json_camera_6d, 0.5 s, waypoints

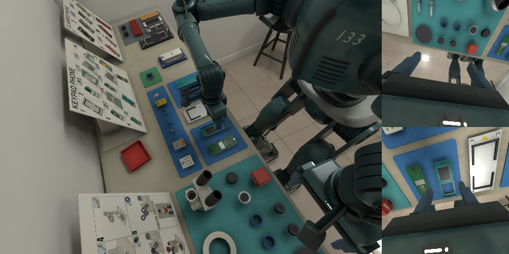R 84 -27 707, 15 52 84, -38 -76 53, 60. L 240 160 374, 15 52 84, -37 -76 54, 110. Base. Camera 665, -15 -52 -84
{"right": {"position": [0.084, -0.027, 0.707], "rotation": [-0.913, 0.400, -0.081, -0.379, -0.756, 0.535], "gripper": 0.060}, "left": {"position": [0.240, 0.160, 0.374], "rotation": [-0.916, 0.393, -0.078, -0.371, -0.758, 0.536], "gripper": 0.110}, "base": [0.000, 0.000, 0.000]}

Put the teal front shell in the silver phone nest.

{"right": {"position": [0.090, -0.011, 0.736], "rotation": [-0.910, 0.406, -0.086, -0.386, -0.752, 0.534], "gripper": 0.060}, "left": {"position": [0.240, 0.161, 0.374], "rotation": [-0.916, 0.393, -0.078, -0.371, -0.758, 0.537], "gripper": 0.110}, "base": [0.000, 0.000, 0.000]}
